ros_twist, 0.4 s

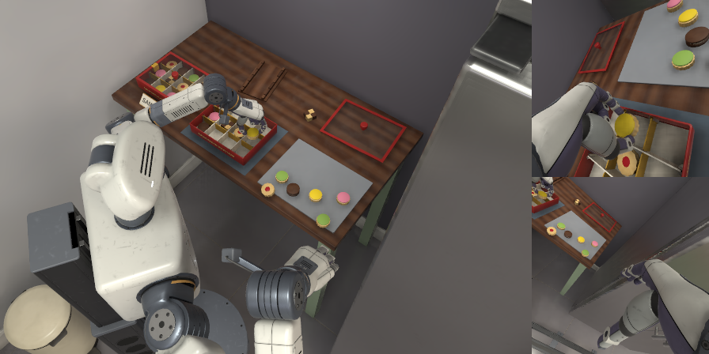R 321 -230 400, 0 0 -100, 82 57 0, 96, tips 15 -12 123, 21 106 124, 4 106 125, -13 107 122, -28 104 102. L 425 414 75, 0 1 -100, -97 22 0, 24, tips 15 -20 124, 15 -73 125, 7 -45 66, -10 -42 59, -22 -40 54. Base. Camera 166 -507 1238, 17 52 -83, 94 -33 -1

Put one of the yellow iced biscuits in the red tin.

right_twist: {linear: {x: 0.000, y: 0.000, z: 0.000}, angular: {x: 0.00, y: 0.00, z: 0.00}}
right_gripper: {position: 0.096}
right_thumb: {thumb_x: 0.000, thumb_y: 0.000, thumb_z: 0.000}
right_index: {index_x: 0.000, index_y: 0.000, index_z: 0.000}
right_middle: {middle_x: 0.000, middle_y: 0.000, middle_z: 0.000}
right_ring: {ring_x: 0.000, ring_y: 0.000, ring_z: 0.000}
right_little: {little_x: 0.000, little_y: 0.000, little_z: 0.000}
left_twist: {linear: {x: 0.000, y: 0.000, z: -0.055}, angular: {x: 0.00, y: 0.00, z: 0.00}}
left_gripper: {position: 0.008}
left_thumb: {thumb_x: 0.000, thumb_y: 0.000, thumb_z: 0.000}
left_index: {index_x: 0.000, index_y: 0.000, index_z: 0.000}
left_middle: {middle_x: 0.000, middle_y: 0.000, middle_z: 0.000}
left_ring: {ring_x: 0.000, ring_y: 0.000, ring_z: 0.000}
left_little: {little_x: 0.000, little_y: 0.000, little_z: 0.000}
cmd_vel: {linear: {x: 0.000, y: 0.000}, angular: {z: 0.000}}
